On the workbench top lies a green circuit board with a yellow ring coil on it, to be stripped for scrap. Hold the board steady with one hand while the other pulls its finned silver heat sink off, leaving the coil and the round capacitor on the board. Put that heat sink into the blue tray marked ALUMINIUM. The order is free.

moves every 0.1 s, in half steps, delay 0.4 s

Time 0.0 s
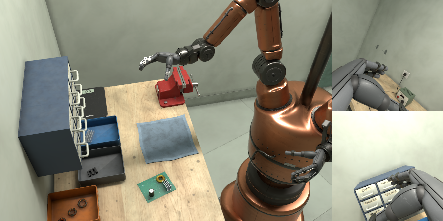C546 R483706496451523416413474543081t513490603i518589604m503590605r489590602e583663552 L592733413401517504507518598081t513510603i518411604m503411605r489410602e676669452

hold
R500504500 L500504500
R500514500e500516500 L500514500e500516500
R500530500e502532500 L500530500e503532503
R500542500e500542500 L500542500e500542500
R500550500e494542499 L500550500e494546491
R500550500e494542499 L500550500e494544491
R500542500e500540500 L500542500e498540498
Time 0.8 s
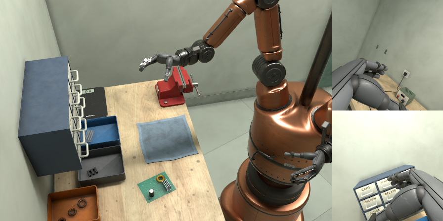C546 R483709496451523416413474543081t513490603i518589604m503590605r489590602e583664552 L592735413401517504507518598081t513510603i518411604m503411605r489410602e675670452

R502536500e502540502 L500536502e501538504
R502538502e502540500 L502538502e500540502
R500540502e500540500 L502538500e502540500
R500540500e500540500 L500538498e500540500
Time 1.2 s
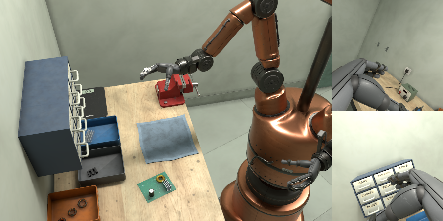C546 R483720496451523416413474543081t513490603i518589604m503590605r489590602e582673552 L591746413401517504507518598081t513510603i518411604m503411605r489410602e674680451

R500538500e500540500 L500538500e500540502
R500530500e506540501 L500532502e506538507
R500518500e509530502 L500518500e510528510
L500506500
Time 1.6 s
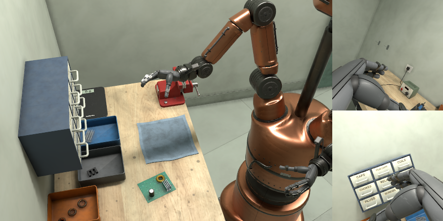C546 R483727496451523416413474543081t513490603i518589604m503590605r489590602e582682552 L592754413401517504507518598081t513510603i518411604m503411605r489410602e675689451

hold
hold
hold
hold
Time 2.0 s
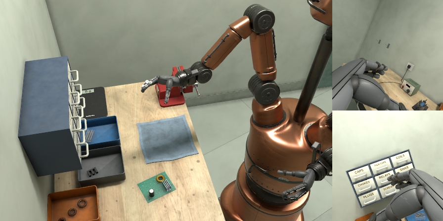C546 R483734496451523416413474543081t513490603i518589604m503590605r489590602e583691552 L592760413401517504507518598081t513510603i518411604m503411605r489410602e676696452

Lt503499501i500498499
Lt526483502i501492496m500494499r500498499
Lt547457492i503479488m500485496r499490496
Lt547433476i504472481m500470488r498483493
Lt520423461i504475480m500471486r496473483
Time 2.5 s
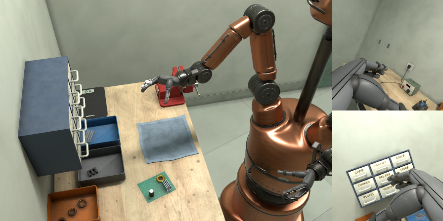C546 R483734496451523416413474543081t513490603i518589604m503590605r489590602e583691552 L592760413401517504507518598081t513510603i518411604m503411605r489410602e676697452

Lt493439465i502487488m500476485
hold
Lt486485492m500497497r499498498
Lt494501502i496511509m500517512r500506506
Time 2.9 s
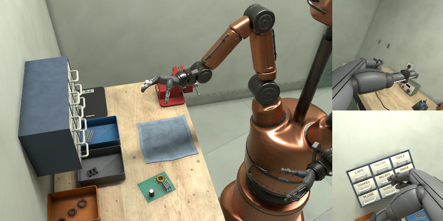C546 R483734496451523416413474543081t513490603i518589604m503590605r489590602e583691552 L592760413401517504507518598061t564463592i521390593m503389599r488397597e676697452

Lt493515509i492539520m500558516r502536517
Lt486528510i493564518m501584489r505572503
Lt477537503i497562508m502572465r506576472
Lt475534497r504550456
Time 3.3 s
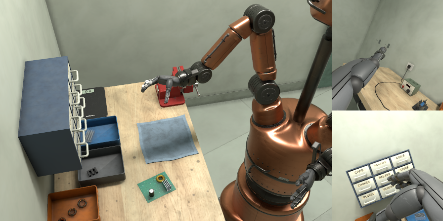C546 R483734496451523416413474543081t513490603i518589604m503590605r489590602e583691552 L592760413401517504507518598026t552416564i522384587m503372587r485381585e676697452

Lt482524494i501514497m501509479r502517464
Li500505499m501502493
Lt494504498m500500495r500501495
Lt498501498
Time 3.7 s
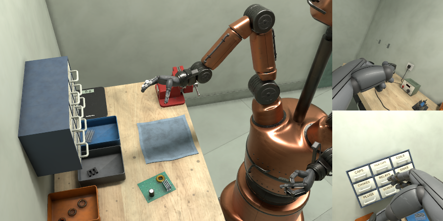C546 R483734496451523416413474543081t513490603i518589604m503590605r489590602e583691552 L592760413401517504507518598000t533444573i514451607m504460577r490459581e676697452

Ri499500500m500490501r500495501 Lt499500499m500500498r500500499
Ri497500500m500463490r500472498
Ri496500500m501450470r501448478 Lt499500499
Ri496500500m502461461r502452460
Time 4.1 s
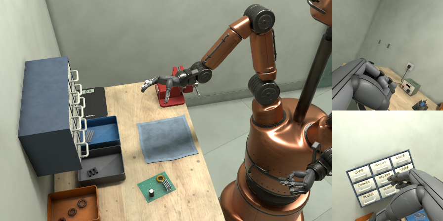C546 R483734496451523416413474543081t513490603i518589604m503590605r489590602e583691552 L592760413401517504507518598000t519462569i515460605m505464564r492466556e676697452

Rm502481469r501472457
hold
Rm500498494r501499489
Rm500499496r500500496
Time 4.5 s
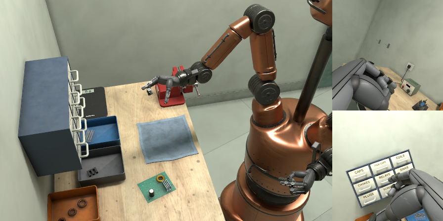C546 R483734496451523416413474543066t513490603i515589604m504547588r491550593e583691552 L592760413401517504507518598000t518462568i515460605m505464562r492466556e676697452

R500502498502500500500t500508501i500493500m500500497 L496502501498502500500
R499510494506496499500t500511497i500488494 L486506503495504497500
R497524486512492497500t500512495i500488492 L471514507490510494500
R495538477520490497500t500512488i500488487 L450524514484516491500
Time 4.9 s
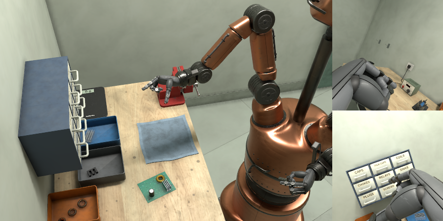C546 R483734496451523416413474543060t513489603i513588604m505537565r492534557e583691552 L592760413401517504507518598000t518463567i515460605m505464562r492466556e676697452

R493550469528486496500t500512489i500490491 L436530517479520490500
R494558464532484495500t501511492i501490495 L430534516477524489500
R494558464532482497500t500502499i500499500 L426534517475526487500
R493558463532482495500t500510497i501491497m500500498r500500498 L426534519475524487500
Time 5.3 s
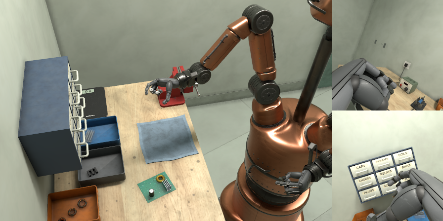C546 R483738494455529416412473538042t513502601i513574599m505537563r491534556e581691552 L587763414402520508513523596000t518463567i515460605m505464562r492466556e673698450

R495560462532484495500t500504499i500498500m500500499r501500500 L427536521475524487500
R495558462532484495500t501511496i502490496m500500499r500500499 L425534521476524487500e440526489
R495558462532482495500t501499500i500502501m500500501r500500501 L424534519476524487500e439526493
R497558462532482495500t500498500 L425534521475524487500e443528495
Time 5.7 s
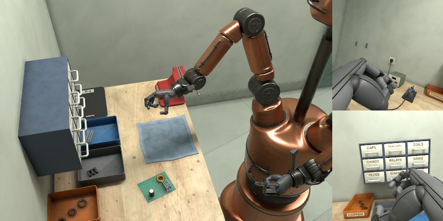C546 R481752486466550420407469520027t513512592i513565592m505537563r491534556e573693550 L571771418407531521532538587000t518463567i515460605m505464562r492466556e661703443

R497560460534484494500 L427534521475524489500e446530496
R499558459534484496500 L427532521477524489500e445530500
R501558461532484497500 L427534521476524487500
R501560461532484495500 L425534523475526487500
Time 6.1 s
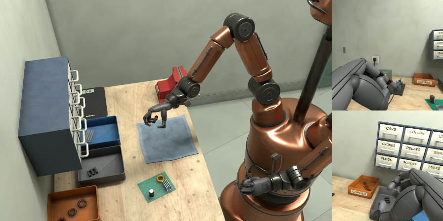C546 R481766478479569431404471500017t514519590i514559591m505537562r491534555e564696547 L554779423416545530551549571000t518463567i515460605m505464562r492466556e648709439

R503560458532482495500 L425534523475526487500
R507558457532482495500 L428536525475524487500
R509558459534484496500 L428536527475524487500
R511556460534484496500 L428536527476524487500
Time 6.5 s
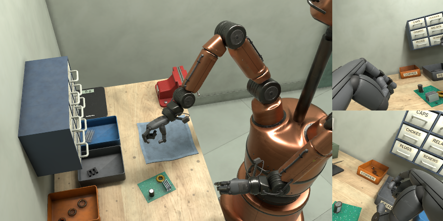C546 R481779469489585448405477481021t513516590i514563592m505537562r491534556e555701541 L538787428427559535568554549000t518463567i515460605m505464562r492466556e635716439

R517556459532484497500 L430538526477524489500e440548526
R520556461532484495500 L433540528475524489500
R524554462526486496500 L435542531479520490500
R529550465514492499500 L443542529
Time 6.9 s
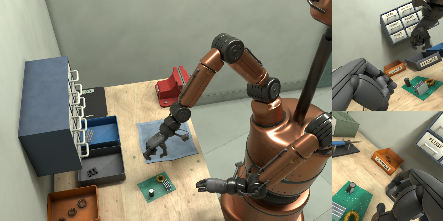C546 R482793461499595470407488464021t513516590i514563592m505537562r491534556e552704525 L522796434441572536581554524000t518463567i515460605m505464562r492466556e623725441

R529542473506496501500 L454536525498502498500
R523528482 L471524517498500500500
R516514490 L484512510
hold
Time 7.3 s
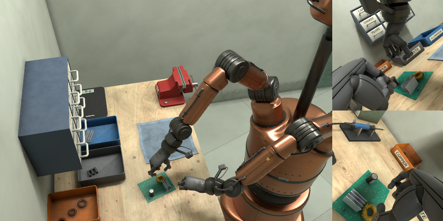C546 R486804453504599489411499453021t513516590i514563592m505537562r491534556e554710505 L509804439452581532587550504000t518463567i515460605m505464562r492466556e610737447

L500500502
hold
R500500500
R497504505 L496502501
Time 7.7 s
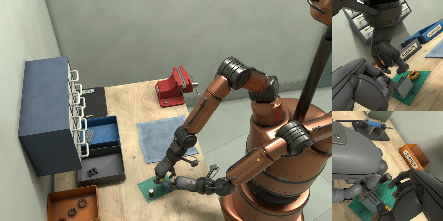C546 R492811449504600492412500452021t513516590i514563592m505537562r491534556e555712499 L502810443452582532587550502000t518463567i515460605m505464562r492466556e605745450

R492510512500502500500 L489506505
R491520516 L485516506500498500500
R494536512500502500500 L489530505
R495546507 L492536502
R498544502 L496534499
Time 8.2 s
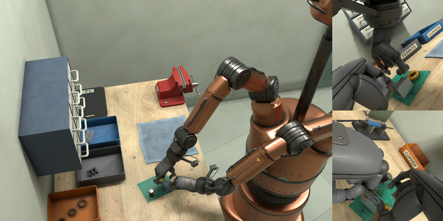C546 R491812449504600492412500452021t513516590i514563592m505537562r491534556e555713499 L501810443452582532587550502000t518463567i515460605m505464562r492466556e605746450

R500532500 L500526500
R502520500 L500516502
R502510500t501505500i501495500 L500508502
R502506502i500495500 L500506500
